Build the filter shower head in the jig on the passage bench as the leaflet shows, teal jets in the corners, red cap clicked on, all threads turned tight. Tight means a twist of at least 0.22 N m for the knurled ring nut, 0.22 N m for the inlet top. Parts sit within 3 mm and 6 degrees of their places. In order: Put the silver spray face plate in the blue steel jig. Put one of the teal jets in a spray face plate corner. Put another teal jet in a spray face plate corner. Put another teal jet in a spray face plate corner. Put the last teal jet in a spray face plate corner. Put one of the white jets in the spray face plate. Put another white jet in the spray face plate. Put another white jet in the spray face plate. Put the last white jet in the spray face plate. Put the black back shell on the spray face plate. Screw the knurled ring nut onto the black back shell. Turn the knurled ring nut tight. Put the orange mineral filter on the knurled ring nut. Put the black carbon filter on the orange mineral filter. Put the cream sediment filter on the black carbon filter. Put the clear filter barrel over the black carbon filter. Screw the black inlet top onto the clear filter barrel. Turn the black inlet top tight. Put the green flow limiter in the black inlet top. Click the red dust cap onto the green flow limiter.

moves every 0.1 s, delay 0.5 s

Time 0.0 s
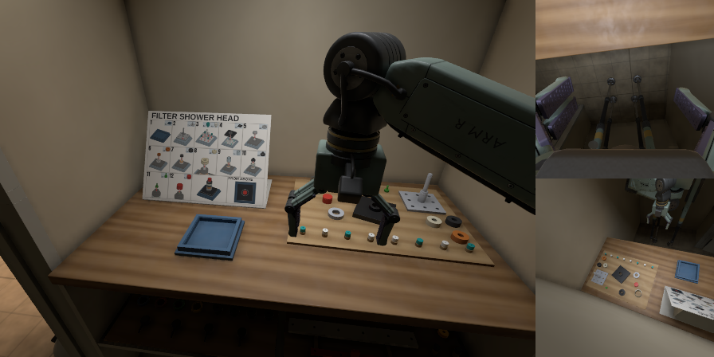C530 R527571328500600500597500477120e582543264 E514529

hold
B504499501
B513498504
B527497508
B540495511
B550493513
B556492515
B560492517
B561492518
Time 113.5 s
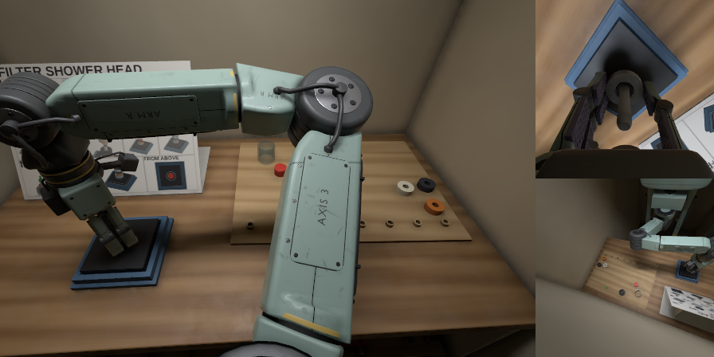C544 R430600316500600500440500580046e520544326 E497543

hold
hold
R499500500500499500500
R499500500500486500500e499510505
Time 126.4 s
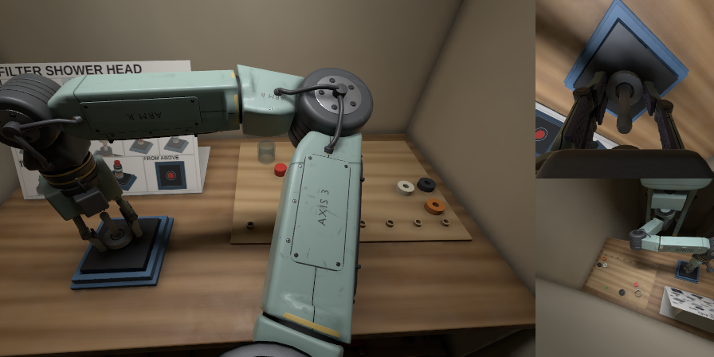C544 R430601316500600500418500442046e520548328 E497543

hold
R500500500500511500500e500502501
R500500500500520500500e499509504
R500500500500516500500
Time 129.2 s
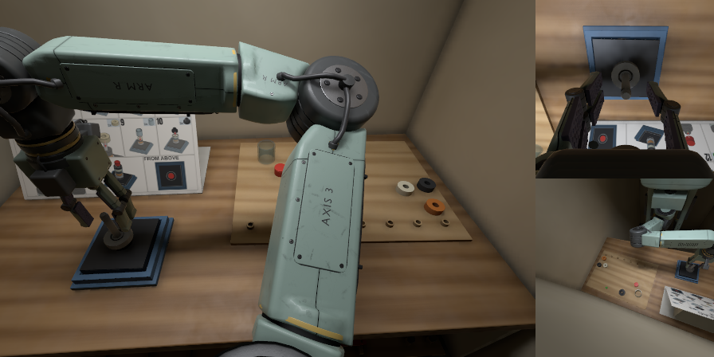C544 R431582316500600500400500493058e520539323 E497543

R565510510499470499500e561505462
R564510510499470499500e557501454
R564511510500470499500e552504452
R564510510500471499500e546504449
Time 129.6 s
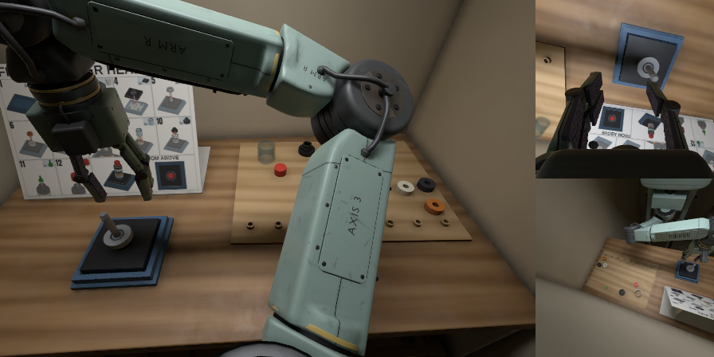C544 R450574319499600500407499464058e538546320 E497543

R562510510500472499500e539500446
R563510510500473499500e533502447
R564509510500474499500e526499447
R562510510500473499500e520500452
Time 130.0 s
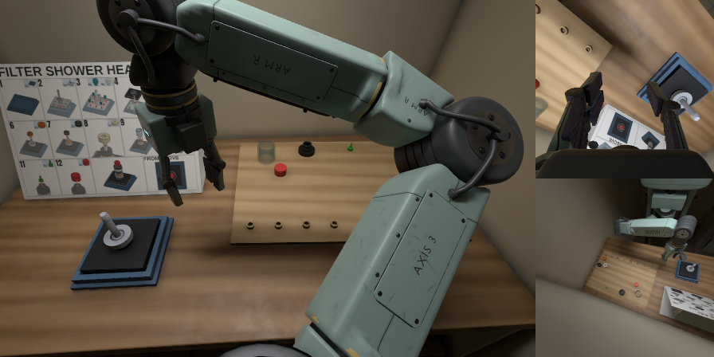C544 R477578324499600500432500427058e563548302 E497543

R562509510500471499500e516504458
R561509510500470500500e511504464
R563510510500468499500e508501466
R562510510500469499500e506502473
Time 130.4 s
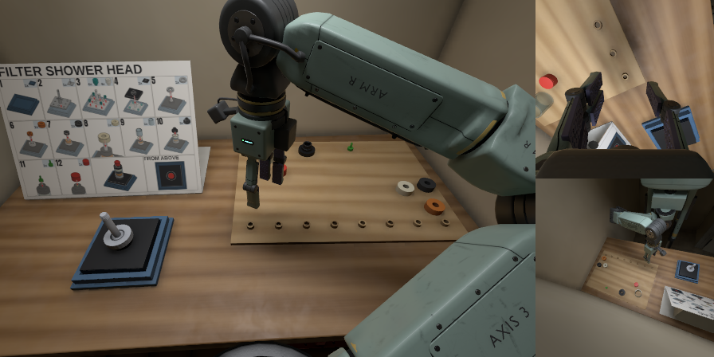C544 R504582329499600500467500406058e578549279 E497543

R563510510501469499500e505504478
R562510511501470499500e502500482
R562509511501471499500e502503489
R562509511500471499500e502505496
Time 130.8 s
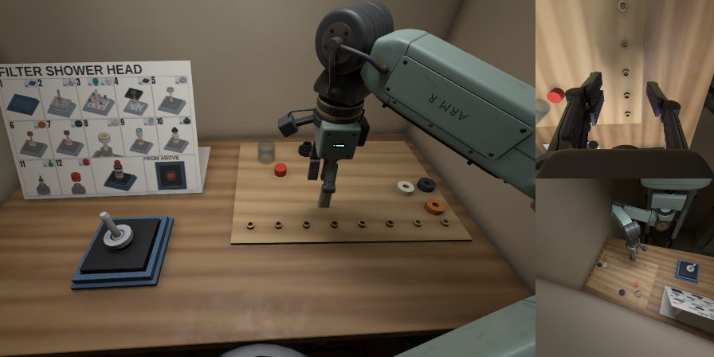C544 R531586334499600500509500400058e584550262 E497543

R562510510500471499500e501502498
R561512510501470499500e502507503
R555513510501472499500e503513507
R538519508500481499500
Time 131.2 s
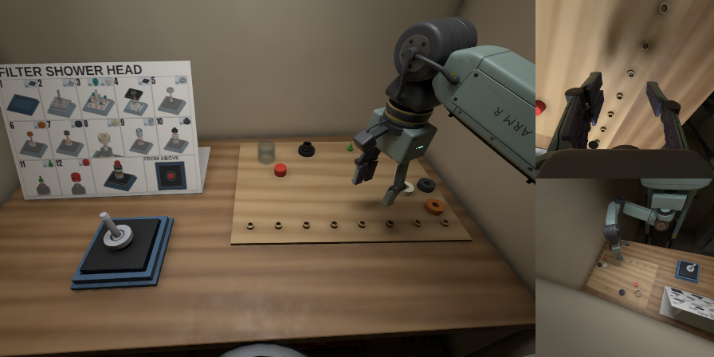C544 R559590338499600500552500415058e585552254 E497543

R523523505500490499500
R509520503501496499500
R502512502
R499506501
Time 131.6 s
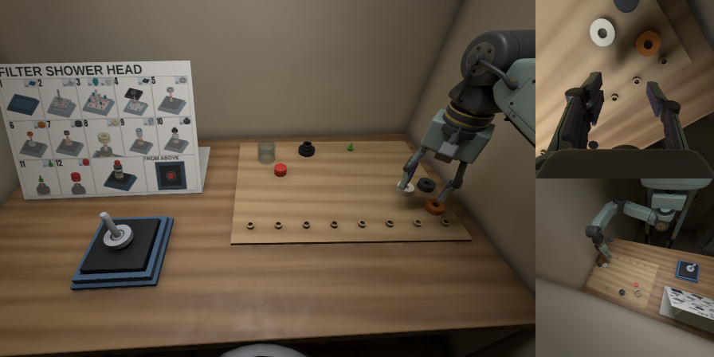C544 R585595342499600500583501444058e586556255 E497543

hold
hold
hold
R500506501500500500491
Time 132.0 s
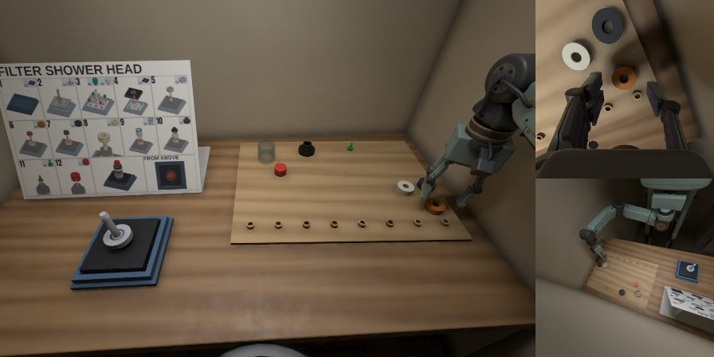C544 R594603344499600500590501457058e588560256 E497543

R500512502
R500515501
R500513500
R500508500
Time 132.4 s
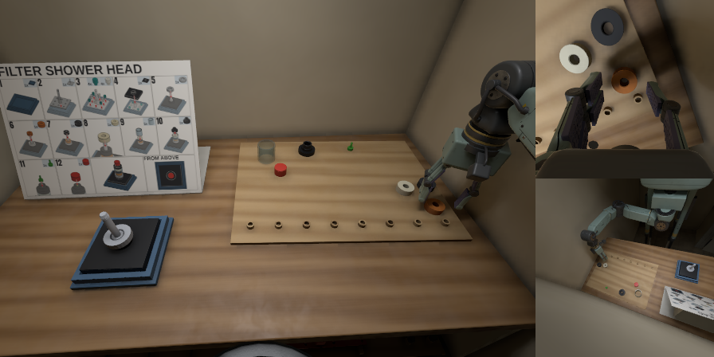C544 R594604344500600500590500457058e588561256 E497543

R500503500
hold
hold
R500500500500500499484
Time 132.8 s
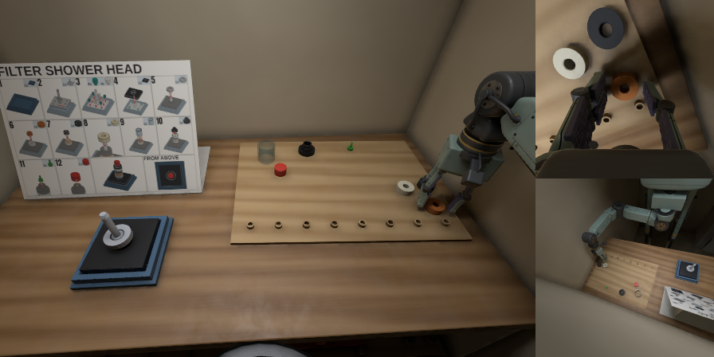C544 R594609345500600500590500457049e588562256 E497543

hold
R500499500500500500500
hold
R500500500
hold
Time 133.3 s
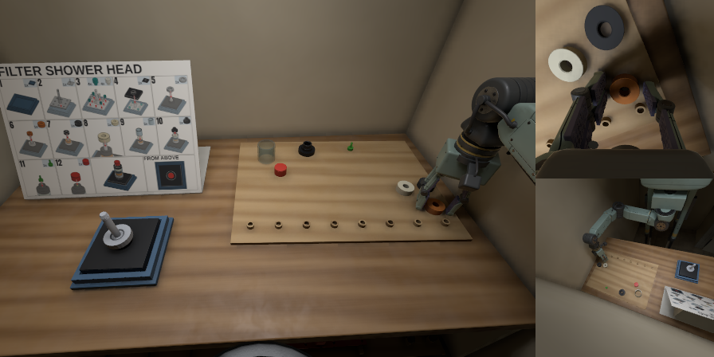C544 R594610345500600500590500457049e588564255 E497543

hold
hold
R500499500500500500496
R500495500
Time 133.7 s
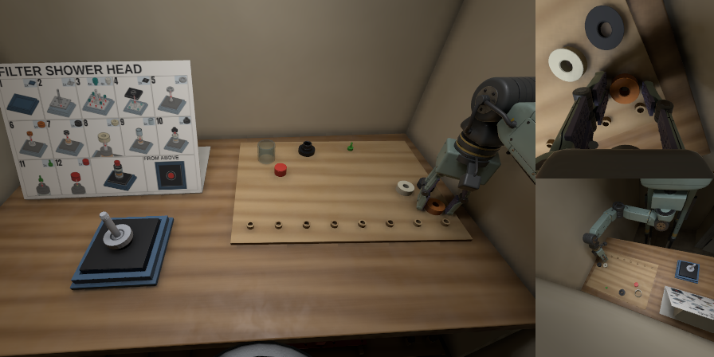C544 R594610345500600500590500457040e588563255 E497543

R499488500
R491480499
R480475497
R462477494
R445484491
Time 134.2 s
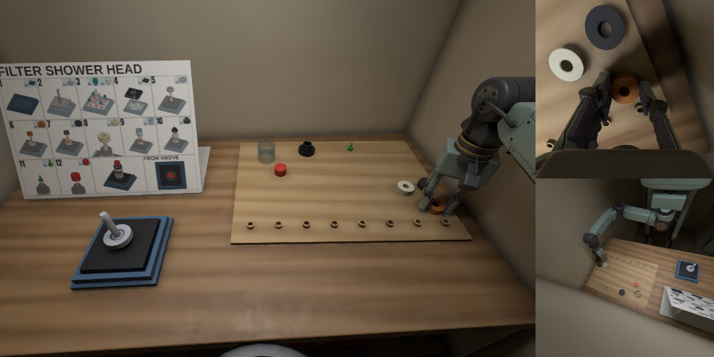C544 R594609345500600500590500457036e588563255 E497543

R437488490
R435489490
R434490489
R433490489e494485510
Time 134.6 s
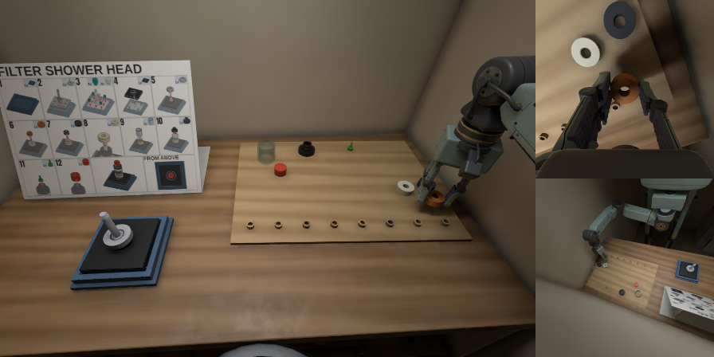C544 R585600343500600501590500457036e587558255 E497543

R433490490e492482515
R434490490e491482518
R435491490e489482521
R435491490e488484526
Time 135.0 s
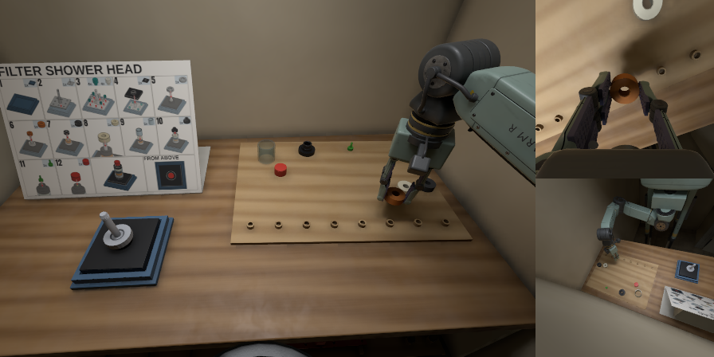C544 R558595338501600501590499456036e586553254 E497543

R434490490e488494537
R435490490e485492540
R435490490e480494546
R434489490e476496550
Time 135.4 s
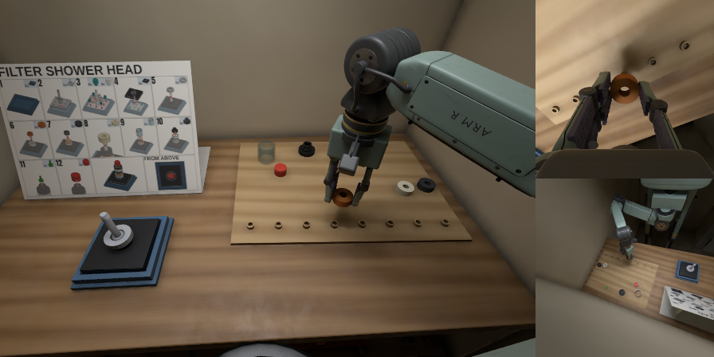C544 R530591333501600500590499457036e582545261 E497543

R434491490e471499553
R434490490e464499555
R433490490e457497553
R435490490e451498550
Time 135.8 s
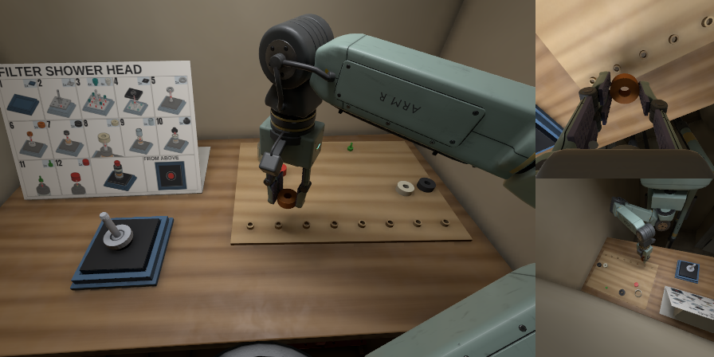C544 R502587329501600500590499456036e575541278 E497543

R434490490e446499547
R435490490e442499541
R434490490e438498535
R438492490e439501529
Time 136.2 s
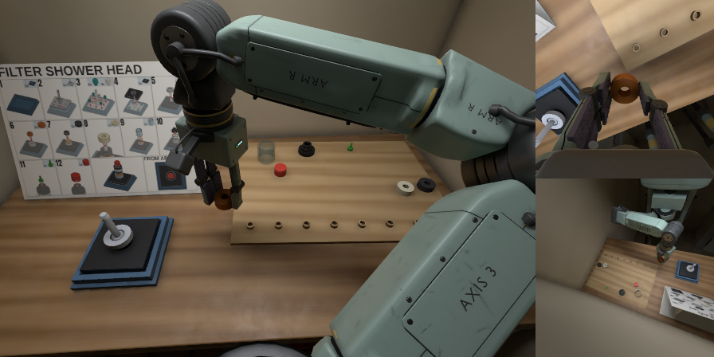C544 R474582324501600500590499457036e559539300 E497543

R452499493e453502519
R465505495
R482509498
R495509499
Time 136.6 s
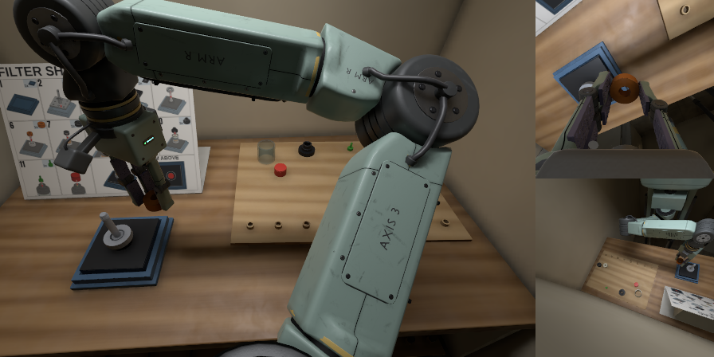C544 R446578319501600500590499457036e533538318 E497543

hold
hold
R500500501
hold
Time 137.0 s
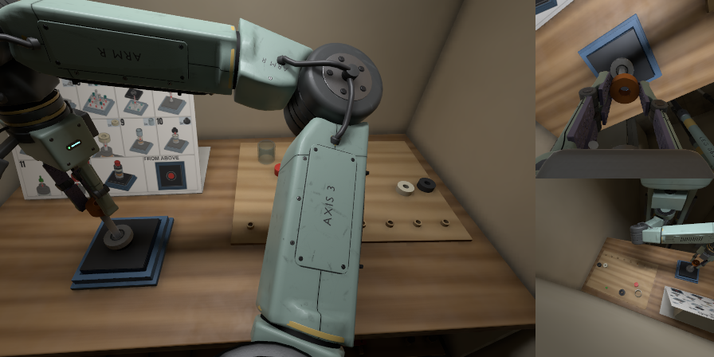C544 R431579316501600500590499457036e519538323 E497543

hold
hold
R500504500
R500508500
R500511500
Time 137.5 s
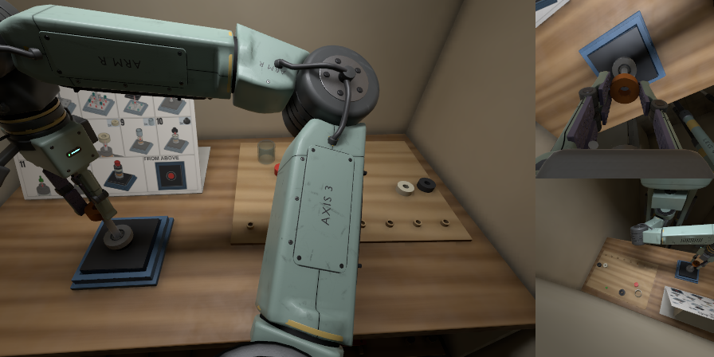C544 R430581316500600500590500457036e518539324 E497543

R500513500
R500519500
R500524500
R500523500
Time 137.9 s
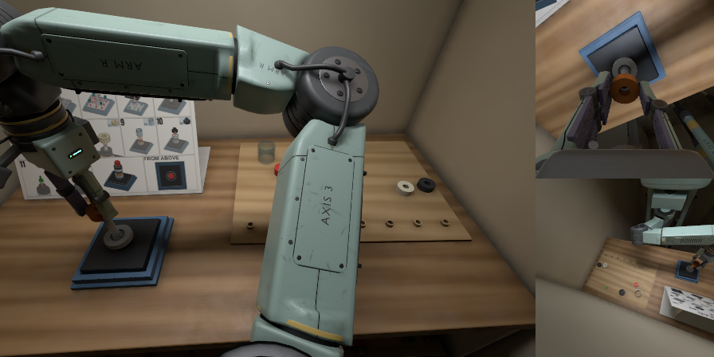C544 R430582316500600500590500457036e518540324 E497543

R500520500
R500515500
R500510500
R500504500
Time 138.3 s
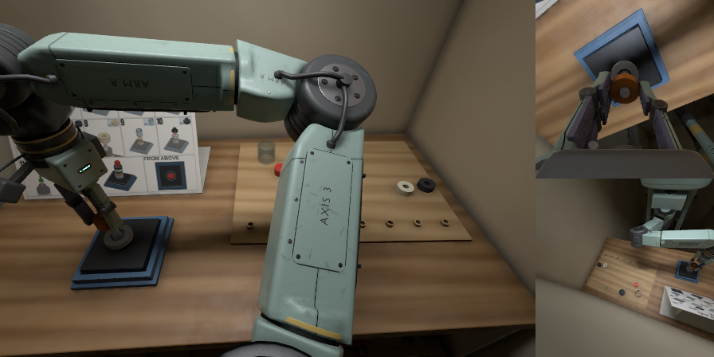C544 R430589316500600500590500457036e519542325 E497543

hold
R500501500
hold
R500501500500500500512
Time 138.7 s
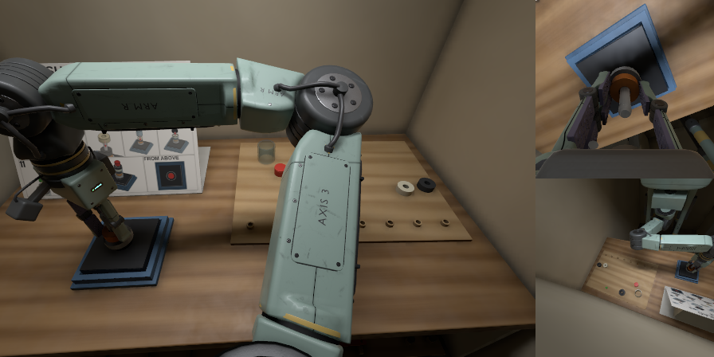C544 R430597316500600500590500457036e519546327 E497543

hold
hold
hold
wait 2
R500499500
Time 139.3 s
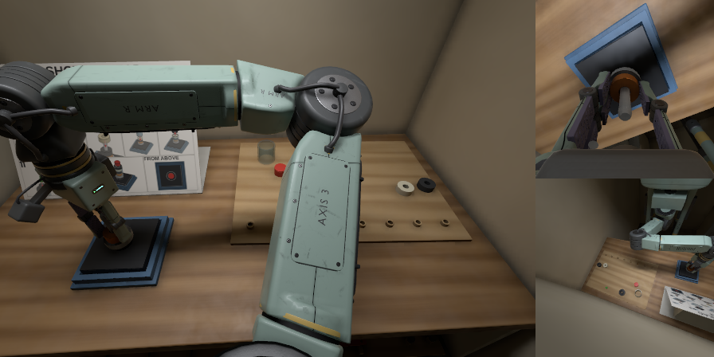C544 R430597316500600500590500457040e519546327 E497543

R500494500
R500487500
R500477500
R502468500
R512459503500501500500
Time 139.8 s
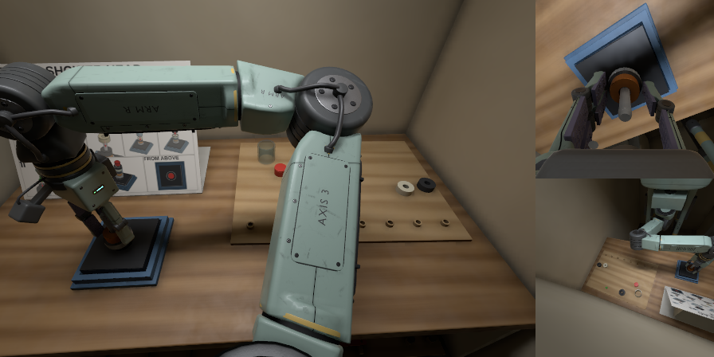C544 R430597316500600500590500457049e519546327 E497543

R525458507500503500500
R542472511500507499500
R555490514500511499500
R562502516500512499500
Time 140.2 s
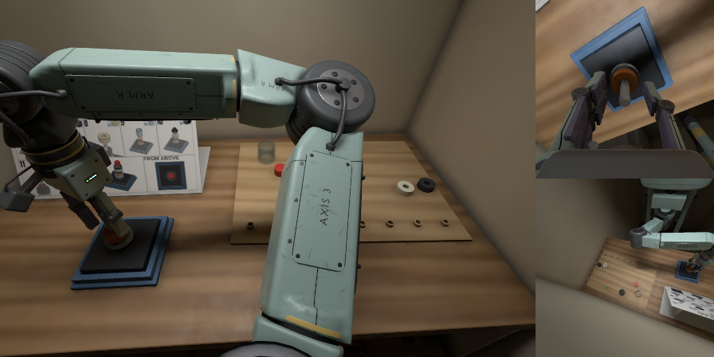C544 R431588316500600500590500457049e519542325 E497543

R561507516500511499500
R561509516500511499500e550515473
R562509517500511499500e549514468
R562509516500511499500e545503459
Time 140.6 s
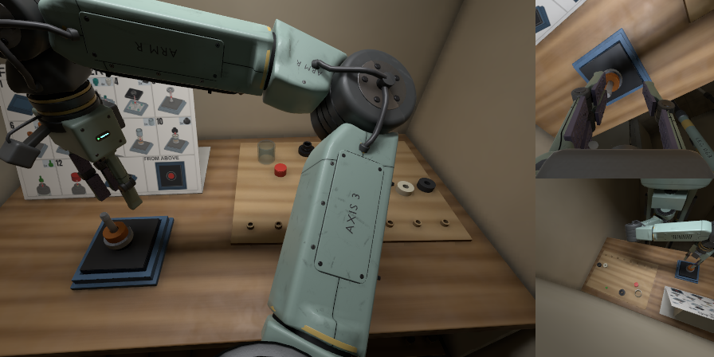C544 R447576321500600501585500448049e534540319 E497543

R561509516500511499500e540503458
R561508515501510498500e534499455
R561509516501510498500e529501457
R562509516500510499500e525507462
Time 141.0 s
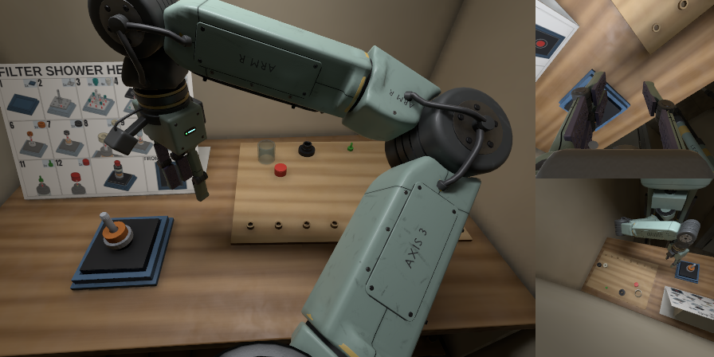C544 R473579328500600501576501435049e556547308 E497543

R560508516500509499500e520504464
R560508516500510499500e515498465
R560508516501511499500e512501471
R560508516501512499500
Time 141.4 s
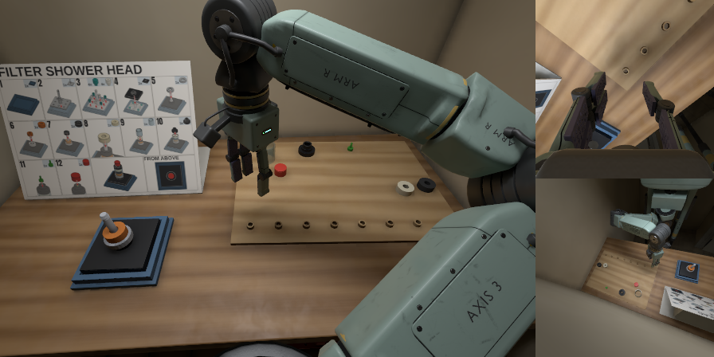C544 R500582335501600501564500423049e572548289 E497543

R560509516501512499500
R561509516500511498500
R562509517500511498500
R559509517501511499500e501496491
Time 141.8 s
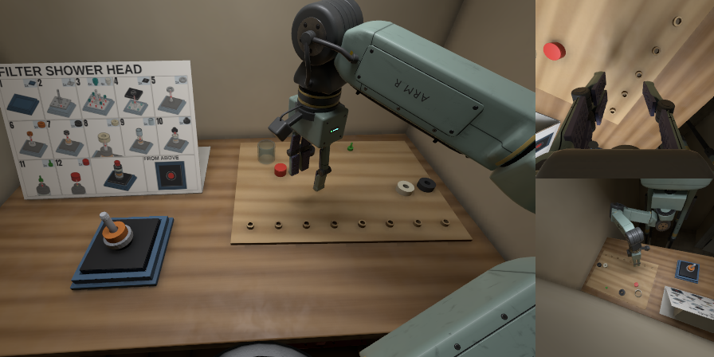C544 R526586343502600501552500415049e580549275 E497543

R560509517501511499500e498490493
R561507516501510498500
R560508517501510498500
R560511517501511499500
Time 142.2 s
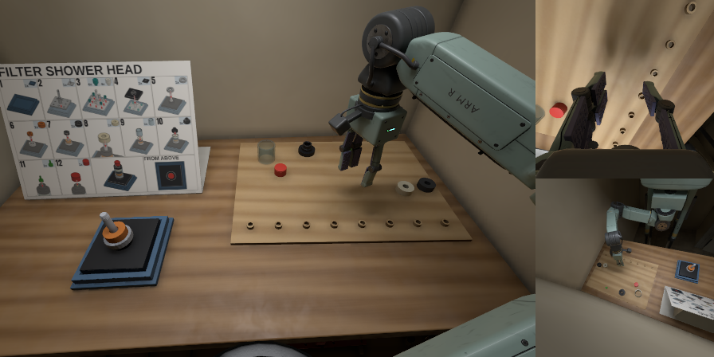C544 R552590350503600500537499407049e583553269 E497543

R556513516501511499500
R539518512501507498500
R522523507500503498500
R509520504500501499500
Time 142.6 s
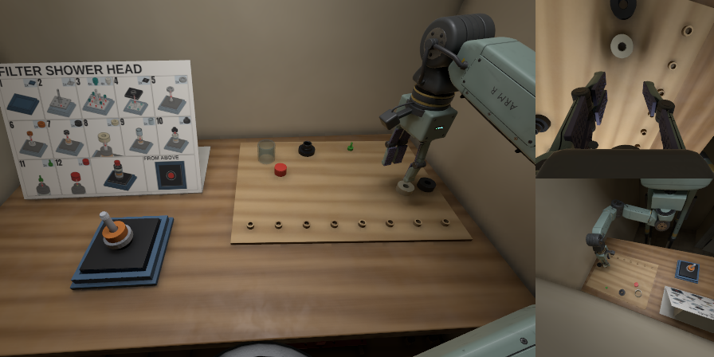C544 R578593357504600500522500402049e583552269 E497543

R502513502
R500506501
hold
hold
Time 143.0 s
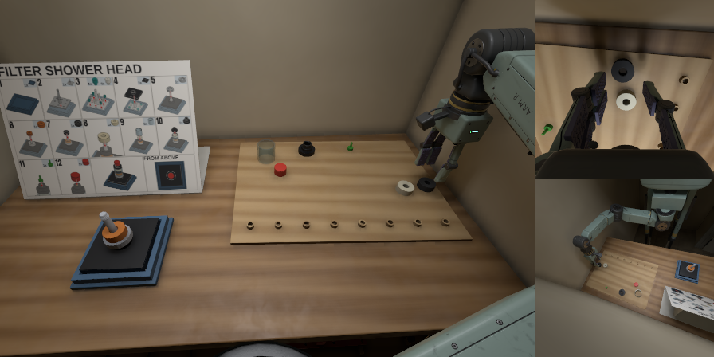C544 R596600362504600500511499401049e583556274 E497543

hold
hold
R500506500
R500513500
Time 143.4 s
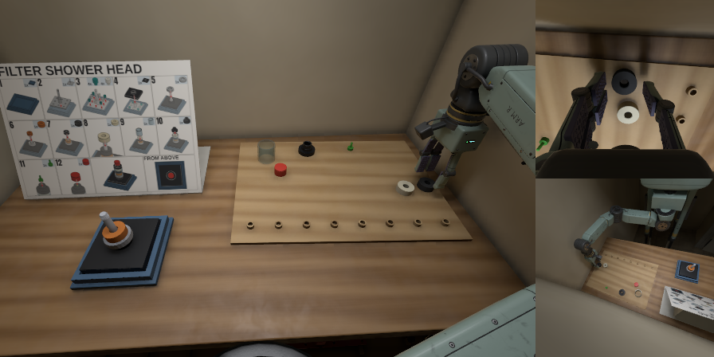C544 R597604362505600500510500401049e583558274 E497543

R500515500
R500513501
R500508500
hold
R500500500
hold
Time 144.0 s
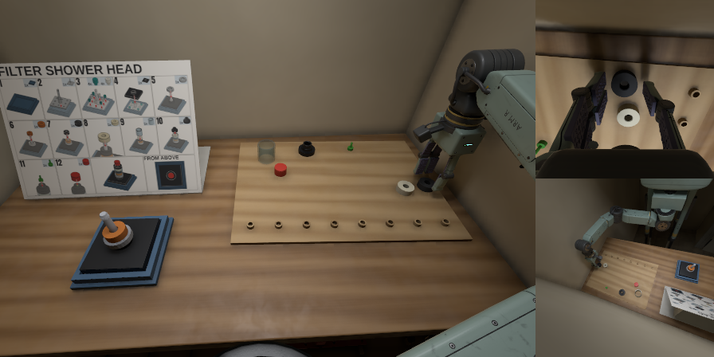C544 R597607362505600500510500401049e584560273 E497543

R499500501500500500485
R500500500
R500500500
hold
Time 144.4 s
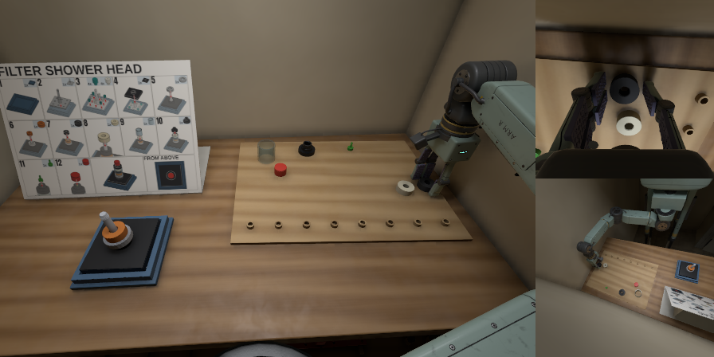C544 R597610362505600500510500401049e584561273 E497543

hold
hold
R500499500500500500496
R500494500
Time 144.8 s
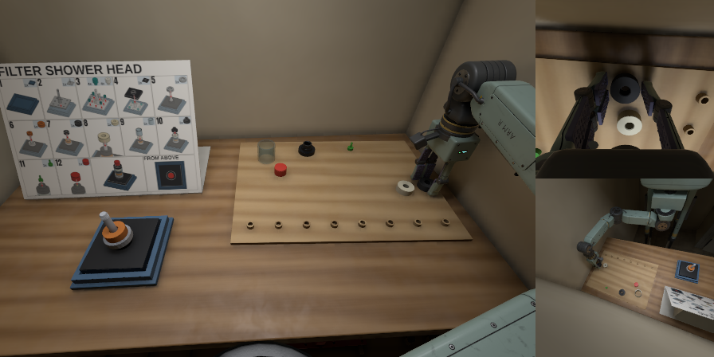C544 R597610362505600500510500401041e584561273 E497543

R499488499
R492480498
R483476496
R465479491
R449485486
R442489484
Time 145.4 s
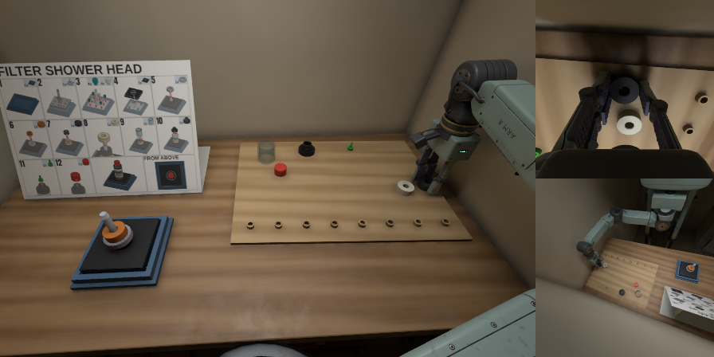C544 R597608362505600500510500401037e584560273 E497543

R438490484
R438491484
R440491485
R438491484
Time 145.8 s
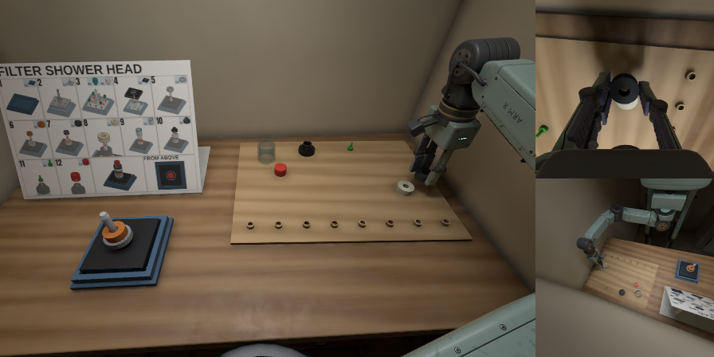C544 R586599359506600501510500401036e583554269 E497543

R438490484
R439491485
R437491484
R438491484
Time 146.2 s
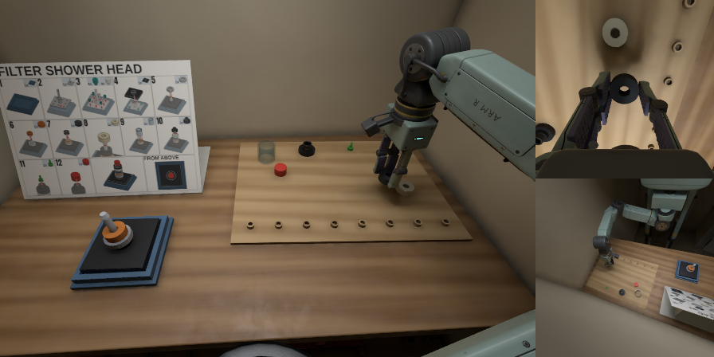C544 R560595352506600501510500401036e582550267 E497543

R439491484e488494526
R439491485e486495530
R438491485e483497535
R438490484e478497539
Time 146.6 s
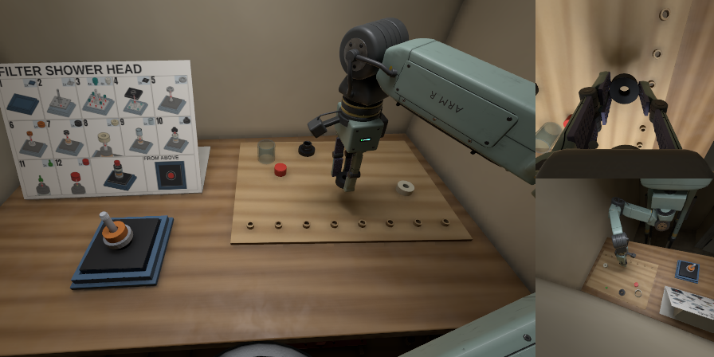C544 R533591345506600501510500401036e579544271 E497543

R438490484e473494539
R438491485e468496542
R437491484e463495542
R439491485e459498541
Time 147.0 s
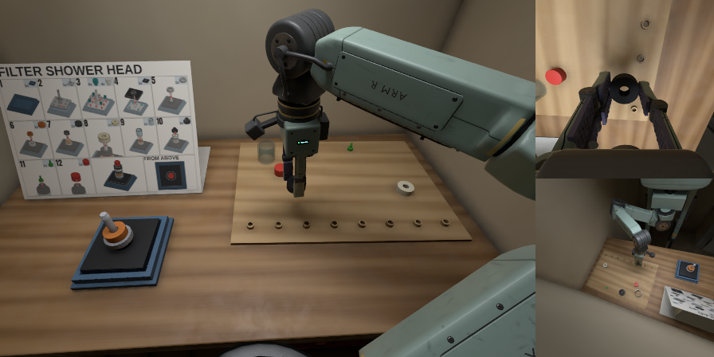C544 R507587337506600500510500401036e572540283 E497543

R440490485e454502542
R439491484e449500538
R438491484e444499534
R440491485e443499528
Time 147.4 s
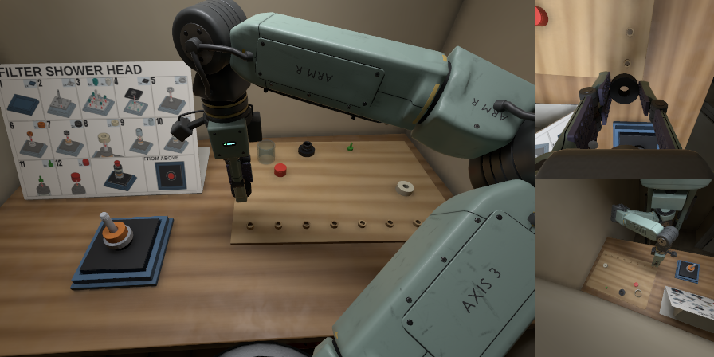C544 R480583330506600500510500401036e558538300 E497543

R443492486e445494519
R454499488e455498513
R469506491e468511514
R485510497e484514511
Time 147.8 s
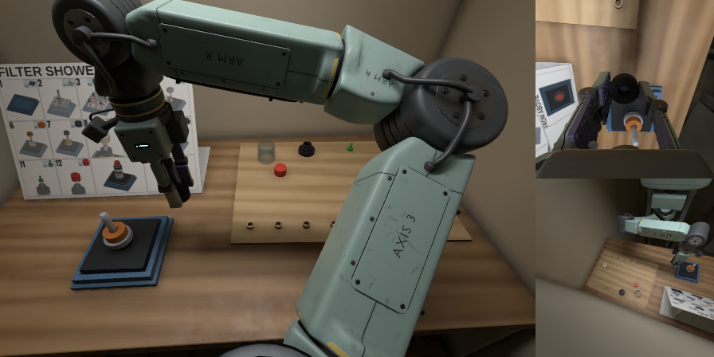C544 R454579323506600500510499401036e535537317 E497543

R495509500e496509506
R500506500
hold
hold
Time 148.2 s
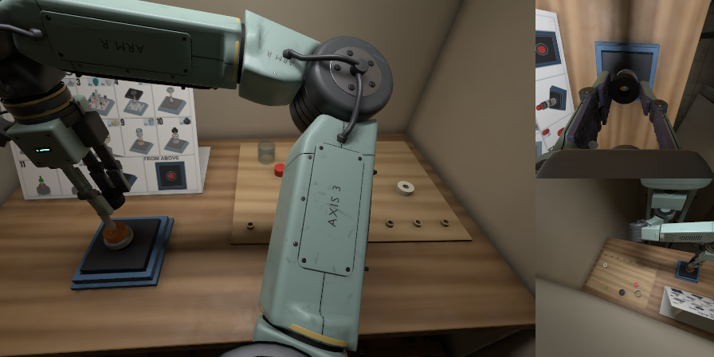C544 R433577317506600500510500401036e516538324 E497543

hold
R500504500
R500509499
R500513499
